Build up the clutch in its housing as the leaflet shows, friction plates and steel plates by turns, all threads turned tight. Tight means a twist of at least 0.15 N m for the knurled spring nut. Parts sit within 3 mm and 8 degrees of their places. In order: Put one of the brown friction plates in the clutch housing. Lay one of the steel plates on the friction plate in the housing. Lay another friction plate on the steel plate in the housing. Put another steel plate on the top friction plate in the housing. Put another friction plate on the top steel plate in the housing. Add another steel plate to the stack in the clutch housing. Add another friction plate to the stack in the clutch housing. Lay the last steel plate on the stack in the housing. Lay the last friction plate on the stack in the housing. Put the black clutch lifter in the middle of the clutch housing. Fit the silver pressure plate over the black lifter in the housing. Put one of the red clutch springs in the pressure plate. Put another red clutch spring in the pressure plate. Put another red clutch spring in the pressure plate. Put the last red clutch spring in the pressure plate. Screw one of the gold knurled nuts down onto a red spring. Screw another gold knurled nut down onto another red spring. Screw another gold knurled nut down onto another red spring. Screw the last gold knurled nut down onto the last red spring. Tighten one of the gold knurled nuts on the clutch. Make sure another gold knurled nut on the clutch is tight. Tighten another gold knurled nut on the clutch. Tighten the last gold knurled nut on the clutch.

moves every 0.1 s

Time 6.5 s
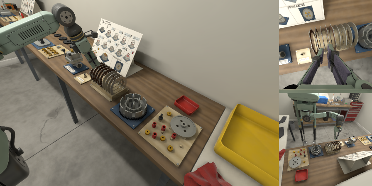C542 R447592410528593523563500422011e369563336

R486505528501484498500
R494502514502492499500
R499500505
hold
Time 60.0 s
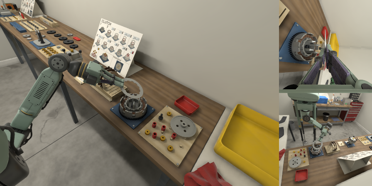C542 R487597368595531504532405496002e386640316

R509533489490495485500
R505524494495497492500
R502513497498499497500
hold
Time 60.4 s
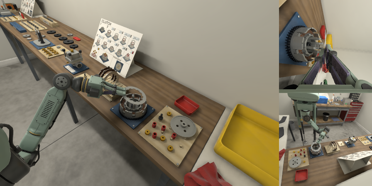C542 R489604366597524505524403501002e392649307

R500501500
hold
R500501500
R500504500
R500509500500499500500
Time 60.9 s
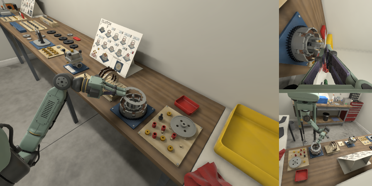C542 R489605366597524505524403501002e392649306

R500515500
R500518500
R500518501
R500516500
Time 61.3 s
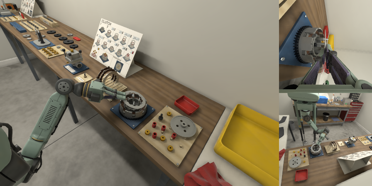C542 R489612366597524506524403501002e396654301

R500512500
R500509500
R500506500
R500503500500500500510
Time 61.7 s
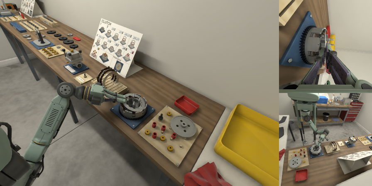C542 R489616366597524506524403501002e398656298

R500502500
R500501500500500500503
hold
R500502500
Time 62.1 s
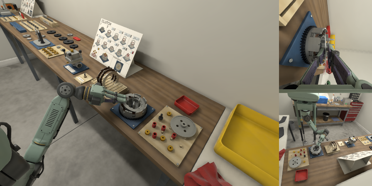C542 R489616366597524506524403501009e398656297

R497499500
R493498499
R489498499
R487498499
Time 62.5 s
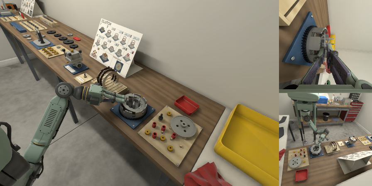C542 R487616366597524506524403501006e398656297

R489497500
R492497500
R496494500
R498489500500501499500
